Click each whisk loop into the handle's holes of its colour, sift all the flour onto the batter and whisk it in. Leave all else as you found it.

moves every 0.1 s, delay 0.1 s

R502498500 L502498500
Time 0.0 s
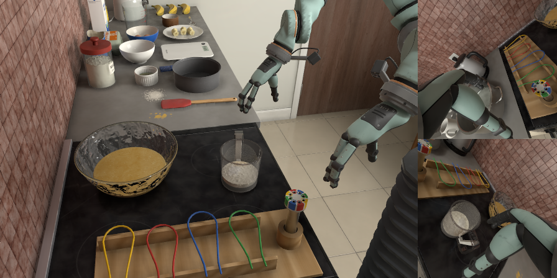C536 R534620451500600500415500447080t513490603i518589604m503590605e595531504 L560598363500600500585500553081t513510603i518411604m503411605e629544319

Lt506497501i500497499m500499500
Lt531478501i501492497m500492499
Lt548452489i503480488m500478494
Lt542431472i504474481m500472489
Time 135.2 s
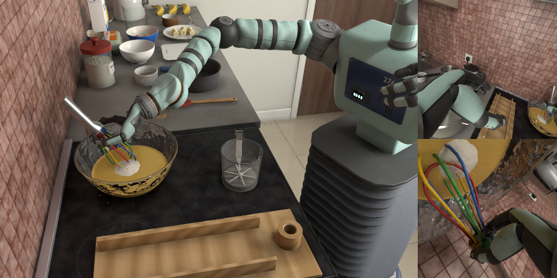C536 R432626426400509496506531405035t514514605i517561605m503563605e512597510 L565559361434555552559496580053t513493604i518428605m503428605e644599348

R512496459e515502453
R530496467
R541497486
R544498505
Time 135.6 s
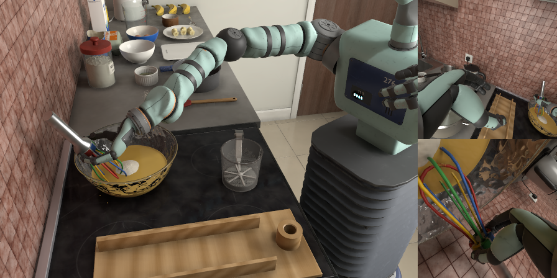C536 R435626409400508496506531405035t513514604i517561605m503563605e517597493 L565559360434554552559495580053t513493604i518428605m503428605e644599348

R536498525
R522498539
R502499544
R483499541e497497530
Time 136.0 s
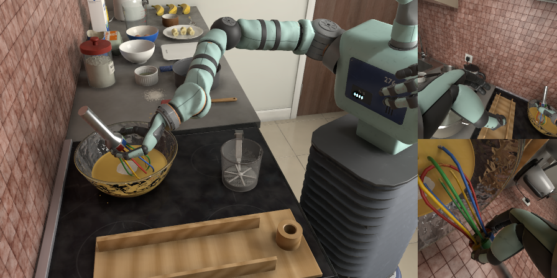C536 R450626417400508496506531405035t513514604i517561605m503563605e513594509 L565559361434554552559496580053t513493604i518428605m503428605e644599348

R466499527e499499509
R458499509e500504486
R461499487e503508462
R471499470
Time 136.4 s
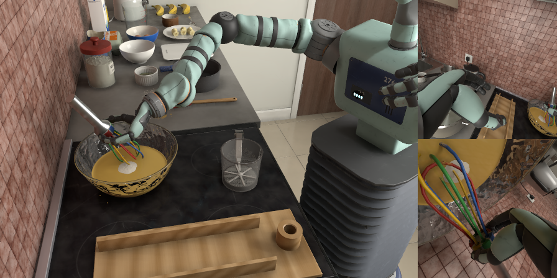C536 R437626429400508496506531405035t512514604i517561605m503563605e512594514 L565559361434555552559496580053t513493604i518428605m503428605e644599348

R492497460
R512496458
R530496468
R542497483
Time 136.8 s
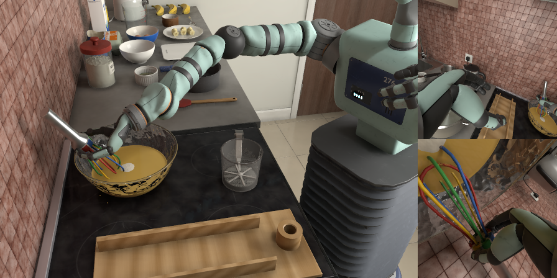C536 R431626413400508496506531405035t512514604i517561605m503563605e516597494 L565560360434555552559495580053t513493604i518428605m503428605e644599348

R543498506
R537499525e491489536
R521499539
R503499545
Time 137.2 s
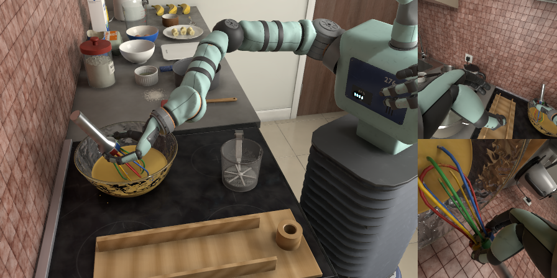C536 R448626413400508496506531405035t512514604i517561605m503563605e514593503 L565559360434554552559496580053t513493604i518428605m503428605e644599348

R482499539
R466499528
R459500508
R459500489
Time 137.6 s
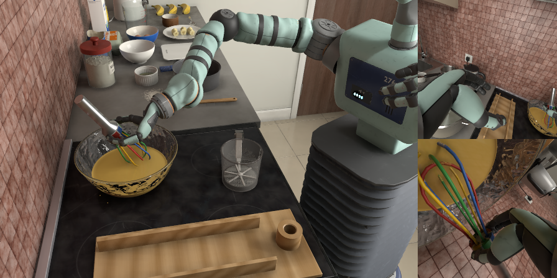C536 R442626428400508496506531405035t512514604i517561605m503563605e512592516 L565559361434554552559496580053t513493604i518428605m503428605e644599348

R473499471
R490497459
R512496459
R530495466e510498475
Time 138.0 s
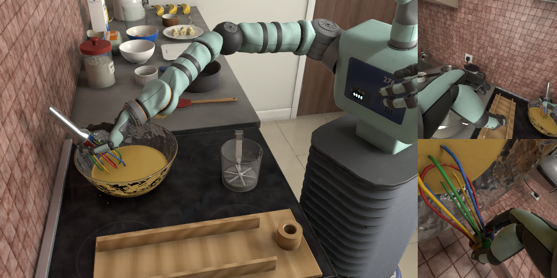C536 R429627418400509496506531405035t512514604i517561605m503563605e515596497 L565559360434555552559495580053t513493604i518428605m503428605e644599348

R541498485e501491501
R544498505
R536498526
R523499539
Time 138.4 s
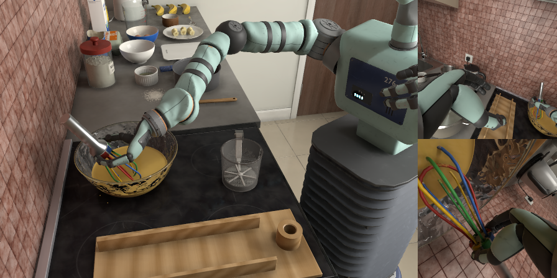C536 R444626410400508496506531405035t512514604i517561605m503563605e516593498 L565559360434554552559496580053t513493604i518428605m503428605e644599348

R502499543
R482499541
R466499527
R458499509
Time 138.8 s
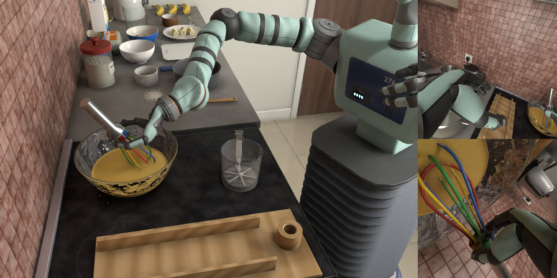C536 R446626426400508496506530405035t512514604i517561605m503563605e513591515 L565559361434554552559496580053t513493604i518428605m503428605e644599348

R461499488
R471499470
R492497460
R510496458e516506450
